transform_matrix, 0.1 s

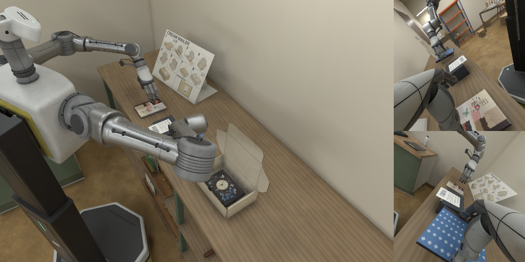R 398 -377 115, 4 3 -100, 67 74 5, 104, tips 9 -11 133, 25 111 135, 7 111 135, -11 111 132. L 590 -13 110, -2 -4 -100, 47 88 -5, 104, tips 8 17 129, 25 -120 130, 7 -121 131, -11 -121 127. Base. Camera -351 -871 1056, 62 36 -70, 50 -87 -1
right matrix: -0.742 0.669 0.042 0.398 0.670 0.741 0.033 -0.377 -0.009 0.053 -0.999 0.115; gripper: 0.104; thumb: 0.009 -0.011 0.133; index: 0.025 0.111 0.135; middle: 0.007 0.111 0.135; ring: -0.011 0.111 0.132
left matrix: -0.880 0.475 -0.025 0.590 0.475 0.879 -0.039 -0.013 0.003 -0.046 -0.999 0.110; gripper: 0.104; thumb: 0.008 0.017 0.129; index: 0.025 -0.120 0.130; middle: 0.007 -0.121 0.131; ring: -0.011 -0.121 0.127
base: 0.000 0.000 0.000

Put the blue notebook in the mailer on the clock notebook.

right matrix: -0.724 0.689 0.030 0.373 0.690 0.723 0.036 -0.388 0.003 0.047 -0.999 0.113; gripper: 0.091; thumb: 0.008 0.011 0.137; index: 0.024 0.098 0.138; middle: 0.007 0.105 0.136; ring: -0.011 0.108 0.133
left matrix: -0.877 0.480 -0.020 0.592 0.481 0.876 -0.040 -0.015 -0.001 -0.045 -0.999 0.105; thumb: 0.008 0.018 0.128; index: 0.025 -0.121 0.130; middle: 0.007 -0.120 0.131; ring: -0.011 -0.121 0.126
